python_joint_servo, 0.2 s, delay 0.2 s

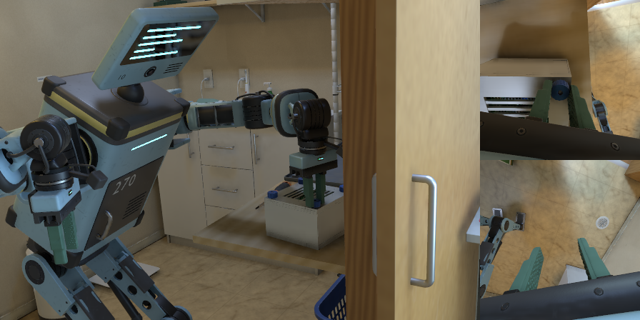R joints 128 103 -73 129 105 -110 5, 290 -473 172, 0 0 -100, 39 -92 0, 50. L joints 125 1 -86 52 -89 96 -161, 619 6 121, 0 0 -100, -53 -85 0, 24. Torso joints 356. Base. Camera 939 -1121 542, -40 88 -26, 92 39 -7
right.servo_j([2.233, 1.805, -1.273, 2.255, 1.825, -1.912, 0.089])
right.gripper.move(0.050)
left.servo_j([2.186, 0.011, -1.498, 0.905, -1.555, 1.679, -2.804])
left.gripper.move(0.024)
torso.move(0.356)
base.move(0.000, 0.000, 0.000)

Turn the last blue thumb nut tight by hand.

left.servo_j([2.186, 0.006, -1.500, 0.898, -1.557, 1.683, -2.860])
left.gripper.move(0.000)
